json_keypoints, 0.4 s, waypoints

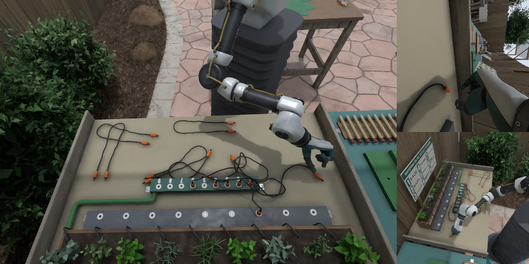R 494 -392 70, 61 -31 -73, 46 89 0, 15, tips 15 26 124, 15 69 125, 6 43 74, -10 40 66, -21 39 60. Base. Camera 383 -882 758, -39 41 -83, 77 64 -4
{"arm": {"points": [421.1, -354.3, 157.5, 485.6, -407.8, 69.7, 502.0, -376.4, 69.9], "thumb": [15.0, 25.7, 124.0], "index": [15.4, 68.7, 125.0], "middle": [5.9, 43.5, 73.9], "ring": [-9.9, 40.0, 66.0], "little": [-21.4, 39.4, 60.0]}, "base": [0.0, 0.0, 0.000]}

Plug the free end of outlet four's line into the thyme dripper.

{"arm": {"points": [422.1, -358.1, 132.9, 503.3, -397.7, 52.0, 512.0, -363.4, 51.6], "thumb": [15.2, 25.1, 124.2], "index": [15.2, 68.0, 124.9], "middle": [5.8, 43.7, 74.2], "ring": [-9.9, 39.9, 66.0], "little": [-21.3, 39.4, 60.0]}, "base": [0.1, 0.1, 0.000]}
